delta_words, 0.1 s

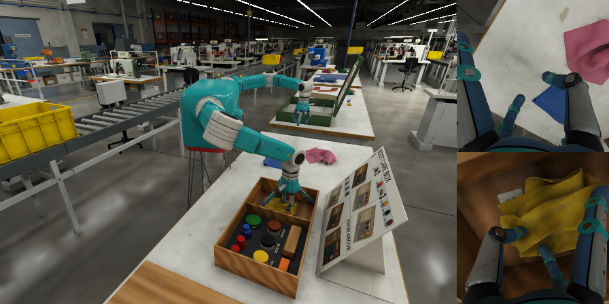R 221 579 733, 0 100 0, -8 0 100, 29, tips 0 -21 123, 92 0 112, 0 21 123, -96 0 108. L 447 466 1393, 1 100 0, 90 -1 -44, 40, tips 0 27 124, 96 0 109, 0 -27 123, -96 0 109. Base. Camera 616, 0 43 90, 100 1 0

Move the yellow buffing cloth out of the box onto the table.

R down 8 away 1 open 1t500500500i503500497m500500500r501500500 L right 0 open 1t500500500i501500500m500500500r500500500
